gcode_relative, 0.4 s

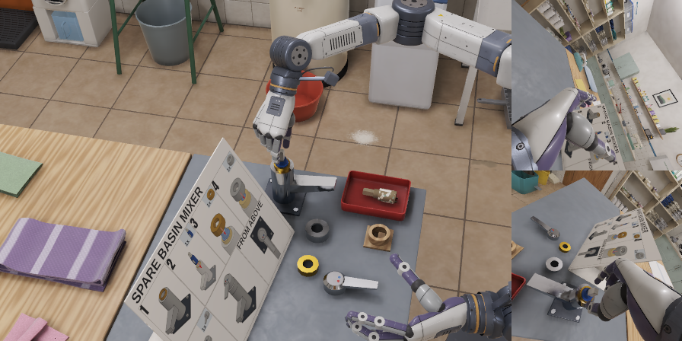R 623 -259 160, 0 0 -100, 50 87 0, 23, tips 14 21 124, 15 73 126, 6 44 66, -10 41 59, -22 41 53. L 520 233 337, 72 -67 15, -69 -70 18, 96, tips 15 12 123, 21 -106 124, 4 -106 125, -13 -107 122, -28 -104 102. Camera 685 781 1218, 0 -68 -73, -99 8 -7

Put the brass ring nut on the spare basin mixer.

T1 G91 G1 X-9.2 Y62.6 Z4.4 A0.1 B-0.1 C1.9 S40.5
T1 M100 (thumb) 0.6 -11.4 0.0
T1 M100 (index) 0.0 11.3 0.1
T1 M100 (middle) 0.0 -0.2 5.4
T1 M100 (ring) 0.1 0.0 3.0
T1 M100 (little) -0.1 -0.4 2.7
